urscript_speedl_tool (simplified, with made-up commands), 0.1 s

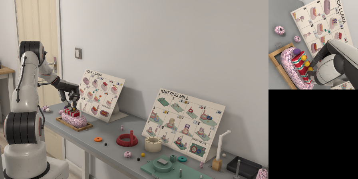R -362 626 1663, 37 90 -21, 49 0 87, 6, tips 21 45 177, 23 80 178, 9 65 89, -14 62 79, -31 60 72. Base. Camera 1552, 1 29 96, 100 -3 0

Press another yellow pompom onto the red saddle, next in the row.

speedl(in_tool([0.000, 0.000, 0.000, 0.00, 0.00, 0.00]), a=5)
rq_move(255)
set_thumb([0.000, -0.019, 0.010])
set_index([-0.007, 0.025, 0.012])
set_middle([0.000, 0.000, 0.000])
set_ring([0.000, 0.000, 0.000])
set_little([0.000, 0.000, 0.000])
set_base([0.000, 0.000, 0.00])
